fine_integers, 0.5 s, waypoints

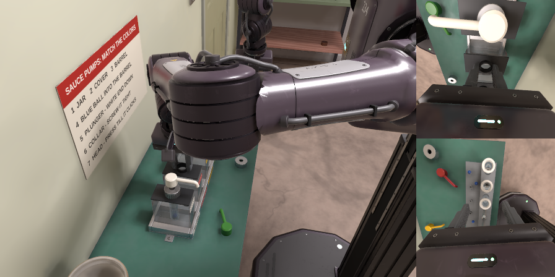R 345 -311 883, 2 -17 -98, -99 -13 0, 69. L 471 85 863, 1 -17 -99, 100 -1 1, 26. Base. Camera 285 657 1434, 16 -76 -63, -98 -21 0
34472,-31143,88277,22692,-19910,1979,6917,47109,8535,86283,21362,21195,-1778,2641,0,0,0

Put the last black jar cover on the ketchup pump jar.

34543,-31117,88297,22695,-19910,1970,4217,47115,8539,86125,21370,21202,-1785,5141,-2,-5,-2
